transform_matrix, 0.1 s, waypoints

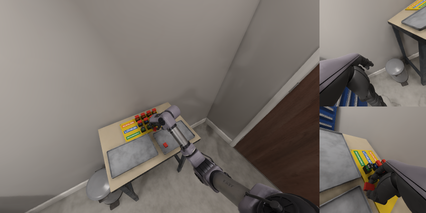R 579 -326 65, 0 1 -100, 93 36 1, 7, tips 14 30 124, 22 60 126, 5 43 64, -12 41 57, -27 39 53. L 414 301 58, 0 0 -100, -100 0 0, 96, tips 15 12 123, 26 -105 124, 5 -106 125, -16 -106 122, -40 -102 103. Base. Head -41 45. Camera 221 -54 722, 53 -47 -70, -66 -75 0
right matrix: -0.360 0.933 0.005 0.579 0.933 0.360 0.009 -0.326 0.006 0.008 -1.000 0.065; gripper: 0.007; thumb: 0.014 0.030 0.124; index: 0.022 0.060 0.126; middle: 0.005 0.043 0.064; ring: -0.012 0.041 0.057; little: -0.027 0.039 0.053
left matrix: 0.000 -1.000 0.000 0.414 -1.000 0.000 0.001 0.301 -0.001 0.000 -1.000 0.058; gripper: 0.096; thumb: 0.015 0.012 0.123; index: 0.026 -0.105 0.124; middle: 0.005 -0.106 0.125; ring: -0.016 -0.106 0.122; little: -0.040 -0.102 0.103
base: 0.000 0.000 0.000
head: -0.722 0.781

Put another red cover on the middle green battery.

right matrix: -0.025 1.000 0.010 0.608 1.000 0.025 0.006 -0.324 0.006 0.010 -1.000 0.077; gripper: 0.000; thumb: 0.016 0.041 0.121; index: 0.021 0.050 0.121; middle: 0.005 0.044 0.063; ring: -0.011 0.041 0.057; little: -0.027 0.039 0.051
left matrix: 0.000 -1.000 0.000 0.414 -1.000 0.000 -0.001 0.301 0.001 0.000 -1.000 0.058
head: -0.713 0.784
